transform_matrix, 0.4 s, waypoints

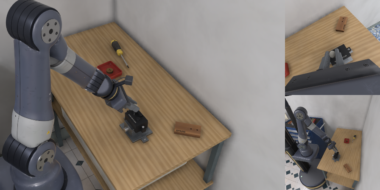R 462 47 119, 62 -21 -76, -32 -95 0, 19. Base. Camera -57 -607 997, 46 54 -70, 78 -62 4
matrix: 0.714 -0.325 0.620 0.462 -0.245 -0.946 -0.214 0.047 0.656 0.001 -0.755 0.119; gripper: 0.019
base: 0.000 0.000 0.000

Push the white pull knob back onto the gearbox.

matrix: 0.714 -0.325 0.620 0.462 -0.245 -0.946 -0.213 0.046 0.656 0.000 -0.755 0.115; gripper: 0.001
base: 0.000 0.000 -0.001
